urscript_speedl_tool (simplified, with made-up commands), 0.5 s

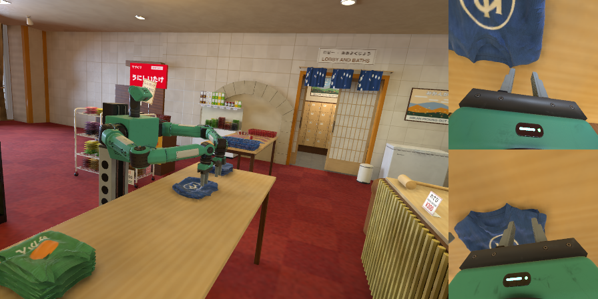R -71 499 1398, 0 100 0, -39 0 -92, 37. L 7 495 1577, 0 100 0, 40 0 92, 36. Base. Camera 593, 2 20 98, 100 -10 0

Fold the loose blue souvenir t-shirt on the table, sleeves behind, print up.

right: speedl(in_tool([0.014, -0.025, 0.032, 0.00, 0.00, 0.20]), a=5)
right: rq_move(170)
left: speedl(in_tool([-0.013, -0.024, 0.034, 0.00, 0.00, -0.16]), a=5)
left: rq_move(171)
set_base([0.000, 0.000, 0.000])
